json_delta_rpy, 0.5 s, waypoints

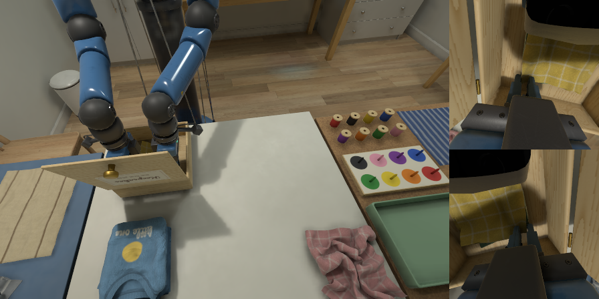R 513 -113 42, 14 6 -99, 99 -1 14, 16. L 515 10 42, 13 -5 -99, -99 1 -13, 16. Base. Camera 882 146 609, -58 4 -81, 13 99 -4

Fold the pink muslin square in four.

{"right": {"position": {"x": -15.0, "y": 0.2, "z": 125.6}, "rotation": {"roll": -0.1, "pitch": -7.8, "yaw": 0.0}}, "left": {"position": {"x": -15.6, "y": 0.8, "z": 125.0}, "rotation": {"roll": -0.1, "pitch": -8.1, "yaw": 0.4}}, "base": {"forward": 0.0, "left": -0.1, "turn_left": 0.0}}
